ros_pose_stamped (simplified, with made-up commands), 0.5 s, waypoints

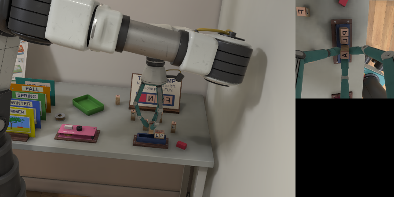R 425 -250 751, -14 -9 -99, -99 1 14, 13, tips 0 -15 199, 13 7 199, -8 5 198. Base. Camera -390 -746 1358, 75 47 -47, 56 -82 7
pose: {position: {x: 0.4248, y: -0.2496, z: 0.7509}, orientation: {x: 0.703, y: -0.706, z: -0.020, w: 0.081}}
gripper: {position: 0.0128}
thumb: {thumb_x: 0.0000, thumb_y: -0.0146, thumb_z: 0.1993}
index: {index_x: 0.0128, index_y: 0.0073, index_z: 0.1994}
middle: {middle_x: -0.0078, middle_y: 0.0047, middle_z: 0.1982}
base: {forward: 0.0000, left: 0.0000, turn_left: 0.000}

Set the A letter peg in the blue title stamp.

pose: {position: {x: 0.4243, y: -0.2498, z: 0.7411}, orientation: {x: 0.710, y: -0.699, z: -0.018, w: 0.084}}
gripper: {position: 0.0000}
thumb: {thumb_x: 0.0000, thumb_y: -0.0097, thumb_z: 0.1980}
index: {index_x: 0.0069, index_y: 0.0004, index_z: 0.1972}
middle: {middle_x: -0.0061, middle_y: 0.0038, middle_z: 0.1977}
base: {forward: 0.0000, left: -0.0001, turn_left: 0.000}
